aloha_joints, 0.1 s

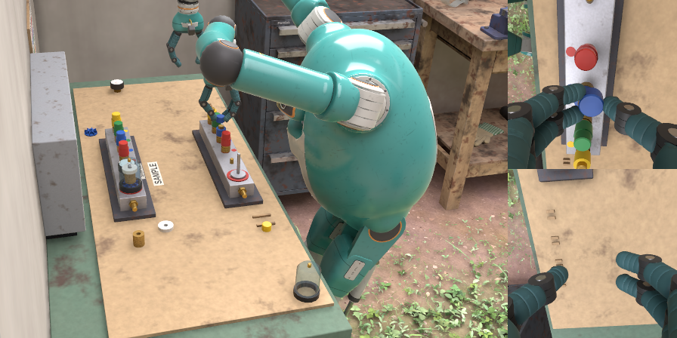R joints 136 88 -111 113 114 -82 35, 420 -299 201, 0 0 -100, 99 17 0, 43, tips 0 -31 145, 12 29 147, -12 29 147. L joints 121 35 -80 110 -72 82 109, 339 -40 152, 0 1 -100, 98 18 0, 15, tips 0 17 145, 12 -14 146, -12 -15 146. Torso joints 457. Base. Camera 444 1580 973, -11 -85 -52, -99 10 5
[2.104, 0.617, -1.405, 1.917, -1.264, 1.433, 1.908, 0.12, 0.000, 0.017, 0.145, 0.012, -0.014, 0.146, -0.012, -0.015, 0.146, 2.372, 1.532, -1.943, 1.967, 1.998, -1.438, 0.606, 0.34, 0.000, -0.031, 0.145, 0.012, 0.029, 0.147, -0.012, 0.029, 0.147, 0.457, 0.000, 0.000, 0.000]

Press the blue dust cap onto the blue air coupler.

[2.098, 0.553, -1.418, 1.877, -1.290, 1.412, 1.927, 0.00, 0.000, 0.011, 0.143, 0.012, -0.009, 0.145, -0.012, -0.011, 0.144, 2.373, 1.531, -1.943, 1.967, 1.999, -1.438, 0.607, 0.34, 0.000, -0.031, 0.145, 0.012, 0.029, 0.147, -0.012, 0.029, 0.147, 0.457, 0.000, 0.000, 0.000]
